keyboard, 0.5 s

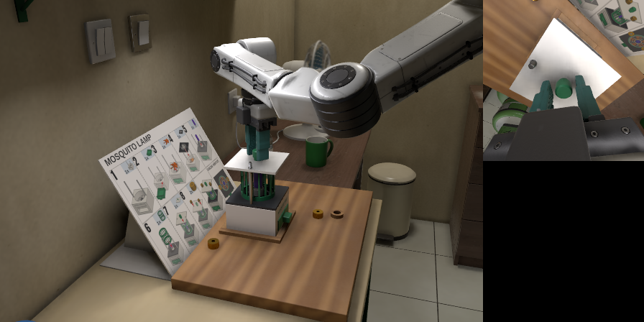R 27 380 1001, 0 100 0, -48 0 88, 36. Base. Camera 1359, -1 37 93, 100 3 0

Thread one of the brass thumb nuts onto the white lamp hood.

> d33 r30 w30 e1 z5
